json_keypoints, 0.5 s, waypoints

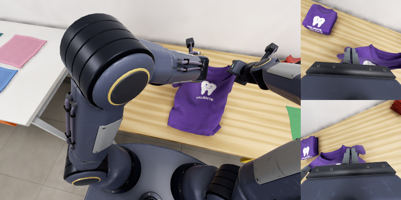R 518 -252 1071, 69 0 -72, -19 -96 -18, 4. L 511 -57 1054, 69 0 -72, 15 -98 14, 4. Base. Head 12 60. Camera 38 13 1546, 49 10 -87, 21 -98 0
{"right": {"points": [434.8, -252.2, 1157.9, 519.9, -241.0, 1073.1, 515.3, -263.8, 1068.8]}, "left": {"points": [428.6, -57.0, 1141.4, 513.0, -68.2, 1056.1, 509.5, -44.9, 1052.8]}, "base": [0.0, 0.0, 0.000], "head": [0.209, 1.046]}

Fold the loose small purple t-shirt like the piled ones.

{"right": {"points": [477.3, -252.7, 1112.7, 563.4, -241.7, 1029.0, 558.9, -264.0, 1024.7]}, "left": {"points": [471.2, -56.8, 1095.5, 557.6, -68.6, 1012.3, 554.2, -45.6, 1008.8]}, "base": [0.0, 0.2, 0.000]}
